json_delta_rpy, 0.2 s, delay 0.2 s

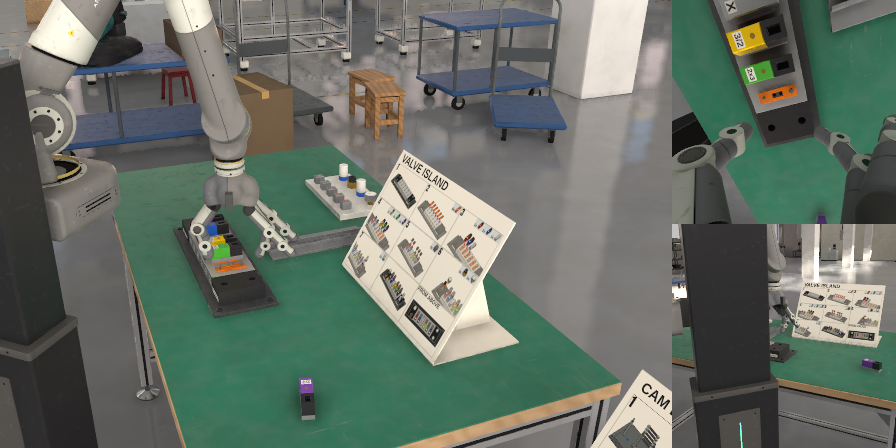R 289 -252 108, 0 1 -100, 43 -90 -1, 84, tips 0 -55 176, 30 125 157, 0 52 178, -30 119 162. Base. Camera -910 -951 809, 84 33 -42, 37 -93 0

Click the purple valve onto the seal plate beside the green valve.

{"arm": {"position": {"x": -34.4, "y": -34.7, "z": -1.5}, "rotation": {"roll": -0.4, "pitch": 0.2, "yaw": -10.7}, "ring": {"ring_x": 0.0, "ring_y": 0.6, "ring_z": -1.3}}}
